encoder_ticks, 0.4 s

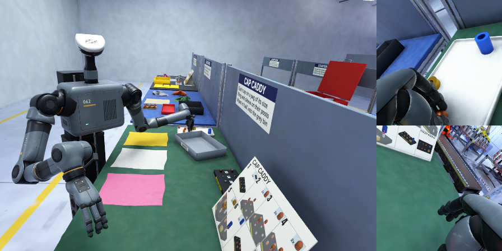R joints 13 27 -7 118 19 -89 21, 568 -273 130, 0 0 -100, 100 0 0, 96, tips 17 -13 122, 29 106 123, 6 107 125, -18 107 121. L joints -21 23 65 92 3 -76 43, 46 789 32, -1 0 -100, 28 -96 0, 8, tips 17 -35 124, 25 -59 125, 6 -58 125, -13 -41 58. Torso joints 666. Base. Camera 1164 -517 665, -62 71 -33, 74 67 6
2199,2358,1969,3388,2270,1034,2291,96,17,-13,122,29,106,123,6,107,125,-18,107,121,1811,2308,2786,3090,2087,1188,2538,8,17,-35,124,25,-59,125,6,-58,125,-13,-41,58,666,0,0,2048

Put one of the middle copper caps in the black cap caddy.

2200,2358,1970,3388,2270,1034,2291,96,17,-13,122,29,106,124,6,107,125,-18,107,121,1805,2335,2788,3181,2117,1091,2520,0,18,-43,122,25,-56,123,6,-54,123,-13,-41,57,666,0,0,2048
